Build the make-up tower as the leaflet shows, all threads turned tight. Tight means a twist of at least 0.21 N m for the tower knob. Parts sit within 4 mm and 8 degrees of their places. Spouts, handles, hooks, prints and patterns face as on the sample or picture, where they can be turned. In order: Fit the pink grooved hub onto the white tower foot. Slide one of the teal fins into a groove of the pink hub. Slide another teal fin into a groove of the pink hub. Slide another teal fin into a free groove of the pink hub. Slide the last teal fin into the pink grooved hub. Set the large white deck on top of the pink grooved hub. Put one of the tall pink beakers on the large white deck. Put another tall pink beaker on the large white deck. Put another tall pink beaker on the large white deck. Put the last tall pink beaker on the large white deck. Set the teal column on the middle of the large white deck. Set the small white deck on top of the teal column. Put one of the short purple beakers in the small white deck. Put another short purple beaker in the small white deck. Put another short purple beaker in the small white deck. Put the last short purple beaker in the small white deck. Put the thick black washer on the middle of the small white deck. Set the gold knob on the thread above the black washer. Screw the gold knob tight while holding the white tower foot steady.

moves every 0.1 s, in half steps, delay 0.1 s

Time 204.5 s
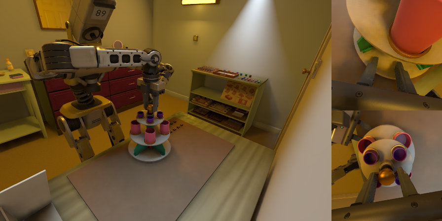C527 R488580408500600500585500448041e423524376 L489628429511570430401500485034e506567532

R500500500500392500500
R500500500500390500500
R502500499500390500500e502508499
R500502500500390500500
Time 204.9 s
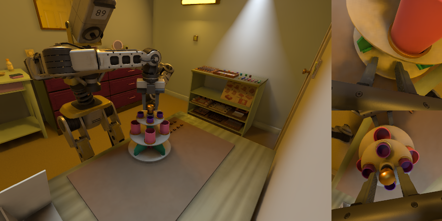C527 R488580408500600500597500522041e424527375 L489628429511570430401500485034e505567532

R500500500500392500500
R502500499500392500500
R502500499500390500500e503508500
R500502500500390500500
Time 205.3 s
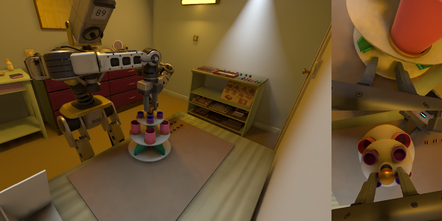C527 R488580408500600500551500586041e424529375 L489628429511570430401500485034e505567532

R500500500500390500500
R500500500500390500500e500502500
R500500500500390500500
R500500500500392500500
